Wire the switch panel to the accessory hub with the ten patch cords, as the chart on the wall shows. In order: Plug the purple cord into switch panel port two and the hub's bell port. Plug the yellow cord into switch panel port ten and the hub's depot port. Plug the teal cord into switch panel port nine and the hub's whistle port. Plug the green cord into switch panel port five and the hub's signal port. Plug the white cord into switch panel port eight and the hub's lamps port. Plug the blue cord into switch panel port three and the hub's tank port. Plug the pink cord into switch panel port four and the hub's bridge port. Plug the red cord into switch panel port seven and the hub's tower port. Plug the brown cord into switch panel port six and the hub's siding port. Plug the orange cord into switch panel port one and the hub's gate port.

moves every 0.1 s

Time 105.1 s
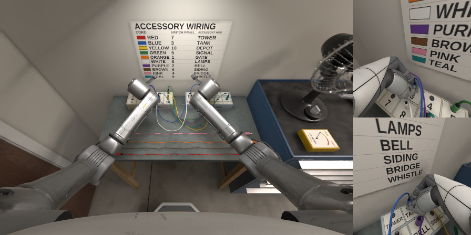C555 R536657411465587536571499571000t517541635i518562636m507549568r488546561e574627295 L461656410535586537572500431000t517461635i517440636m507452569r489453561e432629291 E500554

R500510498t504535483 L501510499t504465484m500500499e498499502
R500513498t504535483 L501510499t504465484e495498502
R500515499t504535483 L501512499t505465484e497499501
R500516499t504534483 L501513499t505465484
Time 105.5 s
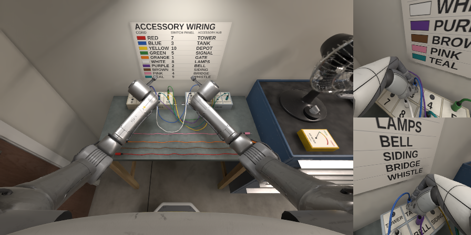C554 R535659411465586537571498571000t517541634i518562636m507548568r488547560e573628296 L461658410535586537572501431000t517461635i518440636m507452568r489453560e430629292 E500554

Rt504534483 L501513499t505465484
Rt504534483 Lt504465483
Rt504534484 Lt504465483
Rt504534484 Lt504465483
Rt504534484 Lt504466484
Rt504534484 Lt504466484
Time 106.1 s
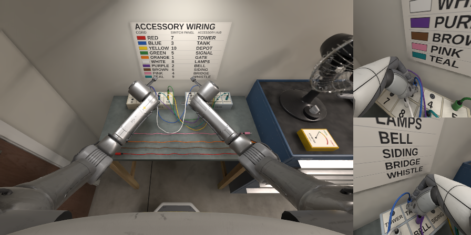C554 R535660412465586537571498571000t517541634i518562636m507548567r488547560e573628296 L461659410535586538572501431000t517460634i518439637m507452568r489453560e430629292 E500554

R500505499t503525489i505474488m500500502r501498503 L501504499t503474489i505528487m500500502r500501502
R501500499t500508497i501491496m500499508r500499505 L500500499t501491496i501510495m499501508r500501506
R501500499t499496500i500502500m500500508r501497508 L500499499t499503500i499497499r500504508
R501499498t499495500i499504500m500500511r500499506 L500499498t499504500i499495499r500502508
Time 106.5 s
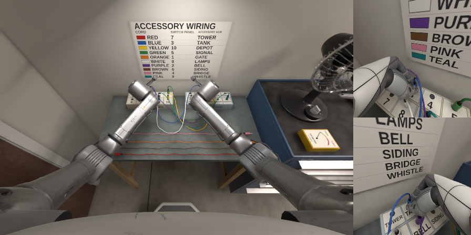C555 R535659410465587536571499571000t517539634i517562635m507547571r489546564e573628295 L461658409535586537572500431000t517461634i517439636m507453572r489455564e430629291 E500554

R502496497t499495500m500500508r500499506 L498495497i499495499m500500505r500501505
R504491496t500497500i500502500m499501508r500499504 L497491496t500503500m500500505
R507481494t500499500e510497501 L495483494t500502500i500497500m500499506r500500501
R510471491t500501500i500499500 L493475492t500502500m500499506
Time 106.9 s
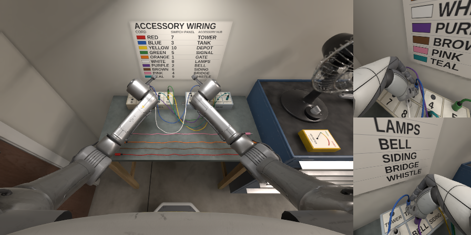C555 R536656408465587535571500571006t516535634i517567636m506546581r489543571e575628293 L460655407535586536572500431006t516465634i517433635m507454579r489457571e429629290 E500554

R513464487499498497500 L492468489498501503500t500501500m500498506
R514463484497497493500m500501500 L491466486497503507500t500499500i500501500m500499501e487491508
R516466481494495489500m500500498 L491467483495505512500m500500498
R519471478493494485500 L490471481493506515500i500502500
